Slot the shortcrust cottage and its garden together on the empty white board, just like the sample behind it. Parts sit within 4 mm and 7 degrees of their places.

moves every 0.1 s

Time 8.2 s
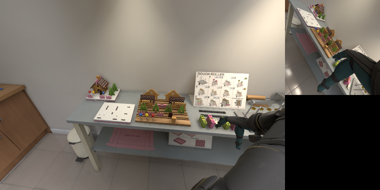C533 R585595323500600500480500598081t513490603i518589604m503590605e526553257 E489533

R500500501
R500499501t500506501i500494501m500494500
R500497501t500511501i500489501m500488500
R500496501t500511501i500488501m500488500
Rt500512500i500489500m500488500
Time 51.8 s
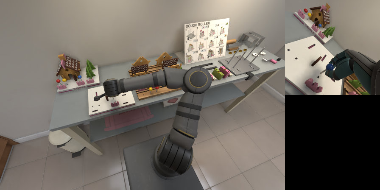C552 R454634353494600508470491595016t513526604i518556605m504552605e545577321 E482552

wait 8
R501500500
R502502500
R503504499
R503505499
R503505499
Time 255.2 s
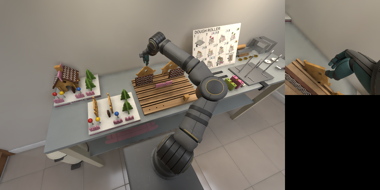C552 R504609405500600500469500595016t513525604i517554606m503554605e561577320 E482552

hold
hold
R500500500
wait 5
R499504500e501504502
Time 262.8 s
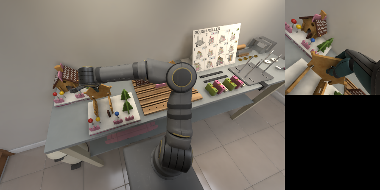C552 R437612351496600502470497595003t513531604i517546606m503547605e527560319 E482552

R501506500t502514495m500497499
R501506501
R501506501e500504504
R501506501
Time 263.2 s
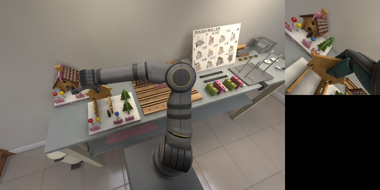C552 R437615351496600502470497595003t513531604i517546606m503547605e527560319 E482552

R501506500
R501505500
R500505500
R500505500
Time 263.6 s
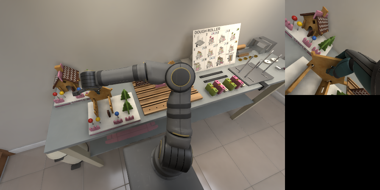C552 R437617351496600502470497595003t513531604i517546606m503547605e527561320 E482552

R500506501
R501506501
R501506500
R501506500
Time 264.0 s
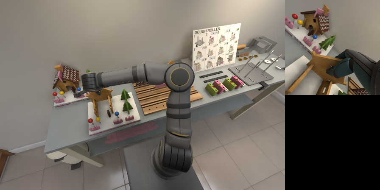C552 R437619351496600502470497595003t513531604i517546606m503547605e527561320 E482552

R501506500
R500506501
R500506500
R500505500
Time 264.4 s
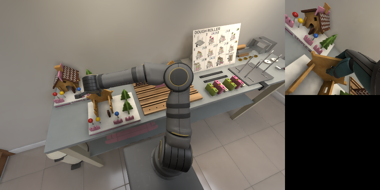C552 R437622351496600502470497595003t513531604i517546606m503547605e527562321 E482552

R501505500
R501506500
R501506500
R501506501
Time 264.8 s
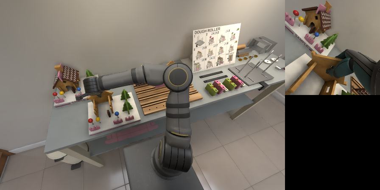C552 R437624351496600502470497595003t513531604i517546606m503547605e526562321 E482552

R501505501
R501505501
hold
hold
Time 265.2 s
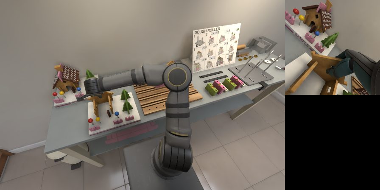C552 R437626351496600502470497595003t513531604i517546606m503547605e526563321 E482552

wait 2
R500501500t501507498i500494498m500498500
Rt501500500i500499500m500499500
Rt500499500i500501500m500501500
R501501501t500499500i500502500m500502500
Rt500498500i500502500m500503500
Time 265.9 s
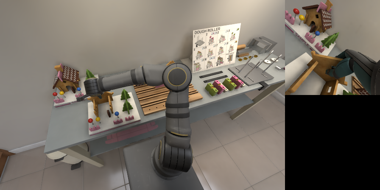C552 R437626351496600502470497595007t513529605i518548606m503549606e526563321 E482552

Rt500498500i500503500m500503500
Rt500495500i500507500m500505500
Rt500497500i500506499
Ri500504499
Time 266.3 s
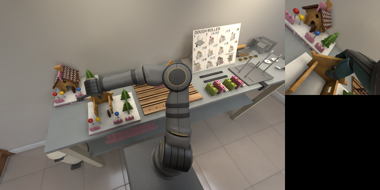C552 R437626351496600502470497595016t513525605i518554606m503554606e526563321 E482552

hold
hold
hold
R500496500
R500489500i500499500e502500500
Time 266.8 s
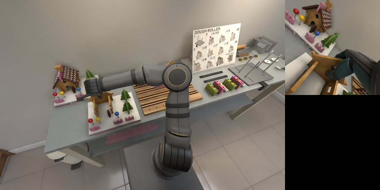C552 R437625351496600502470497595017t513525605i518555605m503554606e526562321 E482552

R500476500e504497497
R501461501e505494494
R503453502e506491491
R507453504e508492492
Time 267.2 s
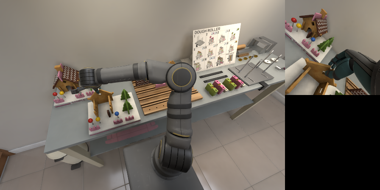C552 R438612352496600502470497595017t513525605i518554605m503554606e528561319 E482552

R518462511
R532474520
R545485528e538504496
R553494532500500499500e543509498
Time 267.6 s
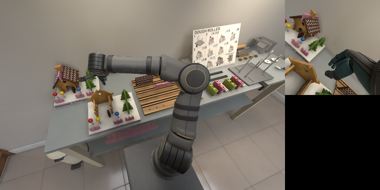C552 R449603359496600502470497595017t513525605i518554605m503554606e536559317 E482552

R556499534
R557502535
R556503535499500499500
R556503534e535517495
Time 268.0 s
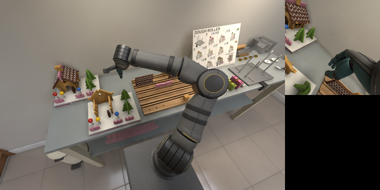C552 R470603371497600501470498595017t513525605i518554605m503554606e552564315 E482552

R556503535e532519495
R556503535500500499500e529519495
R556502535e525517494
R556502534500500499500e522517495
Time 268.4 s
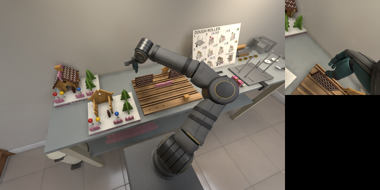C552 R490604384498600501470499595017t513525605i518554605m503554606e563571313 E482552

R556503534e519516496
R555503534500500499500e515516498
R555503535500500499500e511516501
R555503535e508516503
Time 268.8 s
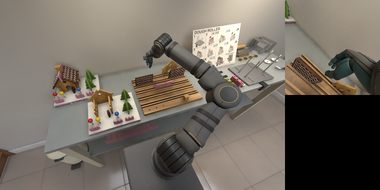C552 R508605395498600500470499595017t513525605i518554605m503554606e569577313 E482552

R556503535500500499500e505515505
R556503534e502513507
R556502534500500499500e498513510
R555502534500500499500e494512513
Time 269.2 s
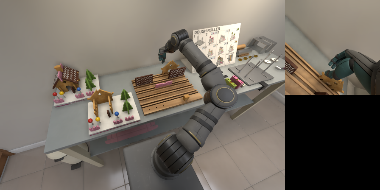C552 R531606409499600500469500595017t513525605i518554605m503554606e570582315 E482552

R553503533e490512515
R549505530
R539507524
R524510515
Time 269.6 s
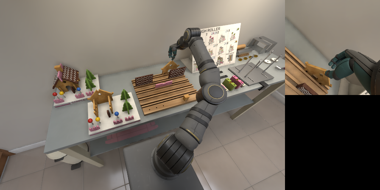C552 R548608419499600500469500595017t513525605i518554605m503554606e565586321 E482552

R511510507
hold
hold
hold
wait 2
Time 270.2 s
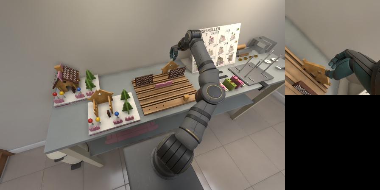C552 R550610420500600500469500595017t513525605i518554605m503554606e565587322 E482552

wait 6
R499500500
hold
hold
hold
R498504499
R496510499
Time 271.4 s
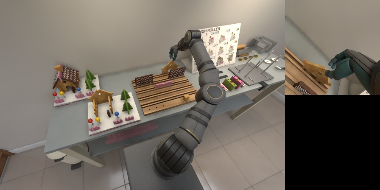C552 R549611420500600500469500595017t513525605i518554605m503554606e565587321 E482552

R496521499
R498530500
R500536500e511517496
R500534500t500503500i500497500m500496500e510518496
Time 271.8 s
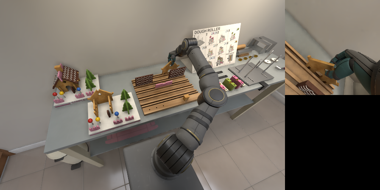C552 R548622420500600500469500595017t513525605i518554605m503554606e569591320 E482552

R500527500t500506500i500495500m500494500
R500519500i500495500
Rt500505500i500495500m500494500
R500504500t500505500i500495500m500494500
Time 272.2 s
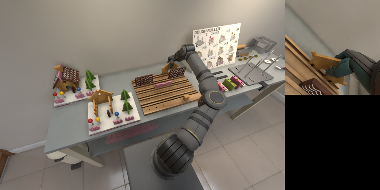C552 R548629420500600500469500595006t513530605i518548606m503548606e571595319 E482552

Rt500501500i500494500m500499500
Rt500506498i500497499m500498499
Rt501512495i499495497m501497497
R500499500t501517494i499493496m501495497
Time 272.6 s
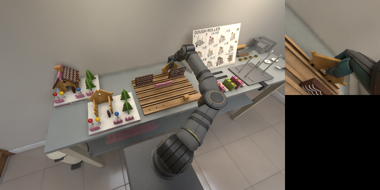C552 R548629420500600500469500595004t513531605i518547605m503547606e571595319 E482552

R500493500t501515494
R499484499
R495469497t501513495
R490456492
